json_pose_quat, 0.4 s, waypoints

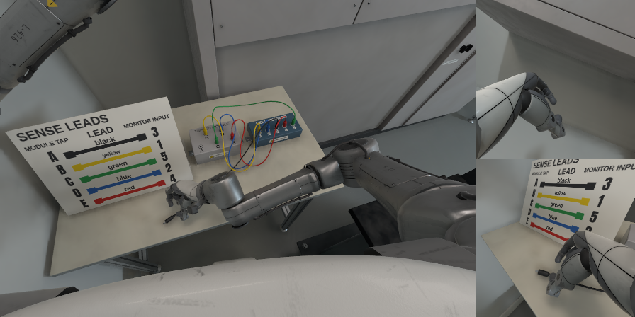R 360 168 39, -33 47 -82, 82 57 0, 13, tips 16 30 122, 18 72 124, 6 47 80, -11 43 71. L 704 249 549, 51 50 -70, -85 18 -49, 13, tips 16 -30 122, 18 -71 124, 6 -47 80, -11 -44 71. Base. Head -7 58. Camera 124 -7 696, 52 -6 -85, -12 -99 0
{"right": {"position": [0.360, 0.168, 0.039], "rotation": [0.265, -0.443, -0.845, -0.139], "gripper": 0.013, "thumb": [0.016, 0.030, 0.122], "index": [0.018, 0.072, 0.124], "middle": [0.006, 0.047, 0.080], "ring": [-0.011, 0.043, 0.071]}, "left": {"position": [0.704, 0.249, 0.549], "rotation": [0.388, -0.639, 0.664, 0.001], "gripper": 0.013, "thumb": [0.016, -0.030, 0.122], "index": [0.018, -0.071, 0.124], "middle": [0.006, -0.047, 0.080], "ring": [-0.011, -0.044, 0.071]}, "base": [0.000, 0.000, 0.000], "head": [-0.117, 1.012]}

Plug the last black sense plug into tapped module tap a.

{"right": {"position": [0.344, 0.188, 0.002], "rotation": [0.264, -0.449, -0.842, -0.143]}, "left": {"position": [0.704, 0.250, 0.549], "rotation": [0.388, -0.639, 0.664, 0.002], "thumb": [0.016, -0.029, 0.122], "middle": [0.007, -0.047, 0.080]}, "head": [-0.116, 1.012]}
